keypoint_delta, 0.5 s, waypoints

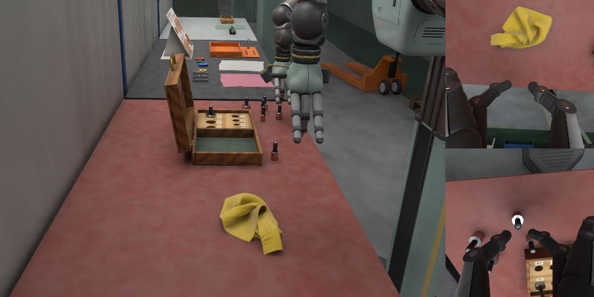R 238 520 1726, -1 100 -5, 3 -5 -100, 28, tips 0 -24 145, 23 101 131, 0 22 147, -23 102 129. L 181 352 956, 0 100 0, -2 0 100, 28, tips 0 24 145, 23 -101 131, 0 -22 147, -23 -101 131. Base. Camera 611, 1 40 92, 100 -2 0

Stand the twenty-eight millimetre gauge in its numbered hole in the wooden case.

R505527502501499486500501513t500506498i500499500m500490497r500497503 L500500499500501496500501505t500500500i500498498m500500500r500498498 B500501500
